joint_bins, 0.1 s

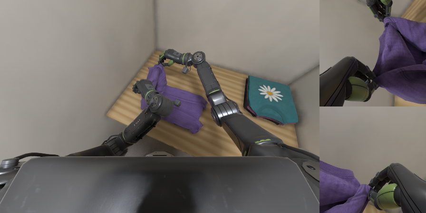R joints 47 10 -24 61 84 -53 -58, 646 -13 206, 26 56 -79, 42 67 61, 0, tips 17 46 121, 21 60 126, 4 56 125, -13 51 122, -27 54 109. L joints 19 -2 -50 119 -54 -109 20, 424 94 207, 25 54 -80, -94 -7 -34, 0, tips 18 -51 120, 20 -63 127, 3 -51 123, -13 -50 122, -28 -52 110. Torso joints 476. Base. Head 0 60. Camera 90 -1 647, 50 0 -87, 0 -100 0

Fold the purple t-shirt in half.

128 128 128 128 128 128 128 0 128 128 128 128 128 128 128 128 128 128 128 128 128 128 128 128 128 128 128 128 128 129 0 128 128 128 128 128 128 128 128 128 128 128 128 128 128 128 128 128 127 128 128 128
